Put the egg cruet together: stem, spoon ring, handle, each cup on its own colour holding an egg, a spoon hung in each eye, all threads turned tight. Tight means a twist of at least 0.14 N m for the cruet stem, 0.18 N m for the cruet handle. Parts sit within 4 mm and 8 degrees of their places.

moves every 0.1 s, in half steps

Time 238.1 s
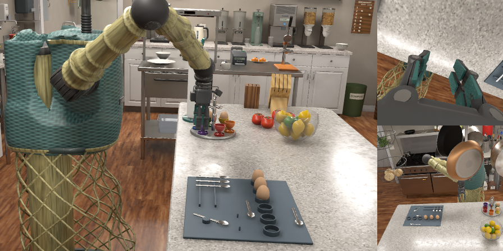C516 R521633707500600501514501401054e473519614

R549506396498478501500e460540427
R548504399498478501500e461538435
R549504396497478499500e460536440
R547504397499478498500e460534444
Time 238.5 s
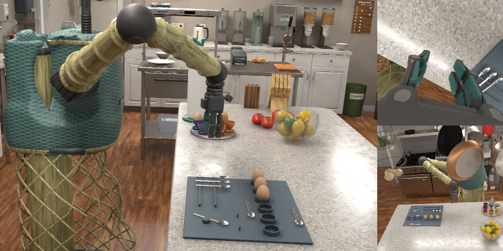C516 R531633685500600501530501405054e464529599

R547504397499480498500e464534451
R549504396497478499500e468536456
R549504396497478499500e470536462
R547504397498478501500e474532467
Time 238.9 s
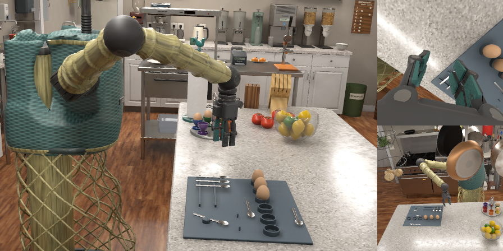C516 R541634662500600501545501411054e456537589

R547504397498478501500e477530470
R547504397497478499500e481528475
R549504396499478498500e484528478
R547504397499480498505e487526481
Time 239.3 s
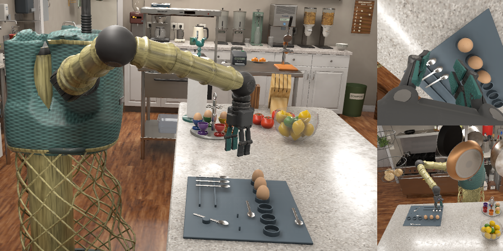C516 R551635640499600501559501419054e452543583

R547504397497480499500e493526486
R548502399497478499500e499524490
R548502399497478499500e502520493
R548502399499478498500e507520496
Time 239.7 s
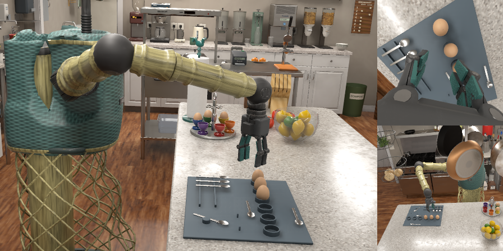C516 R561636618500600501571501430059e451549580

R544506407499480498500e509522497
R539510417497482499500e513520500
R525520445497488499500
R511526477
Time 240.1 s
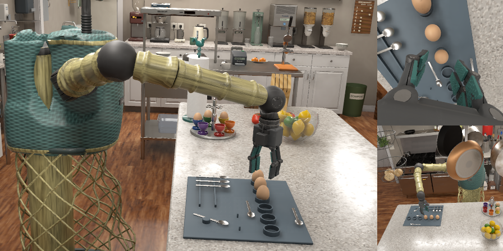C516 R568639602500600501579501438059e453553580

R504518494
hold
hold
hold
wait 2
